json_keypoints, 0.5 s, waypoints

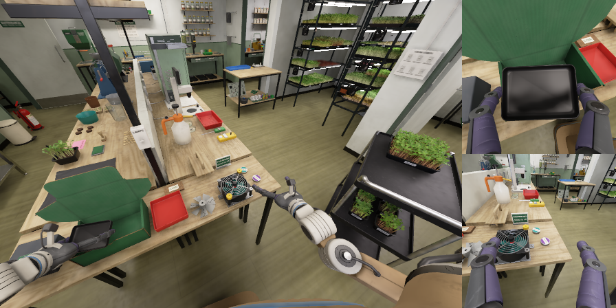R 428 -298 1077, 94 0 -34, 0 -100 0, 126, tips 0 -74 146, 0 74 147. L 444 379 1015, 70 -10 -71, -12 -99 3, 121, tips 0 70 147, 0 -67 147. Base. Camera 94 -24 1572, 73 -22 -65, -29 -96 0
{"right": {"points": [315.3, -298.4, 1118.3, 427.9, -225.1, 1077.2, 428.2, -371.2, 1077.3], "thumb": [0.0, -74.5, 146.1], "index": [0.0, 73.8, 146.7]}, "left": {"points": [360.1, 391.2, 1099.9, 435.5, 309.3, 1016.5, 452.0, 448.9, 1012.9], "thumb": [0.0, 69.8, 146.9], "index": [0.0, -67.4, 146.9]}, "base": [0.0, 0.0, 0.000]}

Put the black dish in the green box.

{"right": {"points": [315.5, -298.8, 1118.0, 428.1, -225.5, 1077.0, 428.5, -371.6, 1077.1], "thumb": [0.0, -74.4, 146.1], "index": [0.0, 73.6, 146.8]}, "left": {"points": [430.5, 346.6, 1099.3, 503.5, 291.8, 999.2, 487.8, 416.6, 998.4], "thumb": [0.0, 60.5, 149.6], "index": [0.0, -51.5, 149.9]}}
